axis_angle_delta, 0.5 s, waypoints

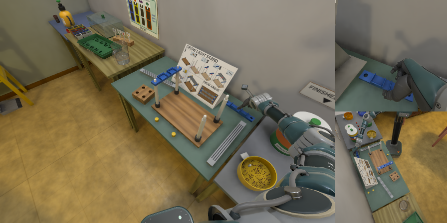R 561 -620 63, 33 15 -93, 43 -90 0, 37, tips 15 11 124, 15 82 126, 6 43 75, -10 40 66, -22 39 60. Base. Head -15 52. Camera 125 -26 738, 59 -16 -79, -26 -97 0

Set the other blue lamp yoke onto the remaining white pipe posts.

position: 0.0 0.1 -3.2; rotation: -0.42 0.71 0.57 0.1; gripper: 3.0; thumb: 0.0 0.5 0.0; index: 0.0 -0.6 0.0; middle: 0.0 0.0 -0.1; ring: 0.0 0.0 -0.1; little: 0.0 0.0 0.0
base: 0.0 0.0 0.0
